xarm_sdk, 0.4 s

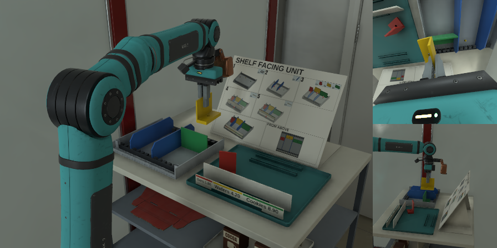R 673 227 182, 0 -1 -100, -19 98 -1, 4. Camera -188 -601 658, 62 66 -42, 72 -69 -2
arm.set_servo_cartesian([672.6, 227.2, 182.0, -179.5, -0.1, -168.8])
arm.set_gripper_position(33)

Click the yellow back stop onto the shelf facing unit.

arm.set_servo_cartesian([666.0, 282.1, 195.0, -180.0, 0.0, -134.7])
arm.set_gripper_position(3)
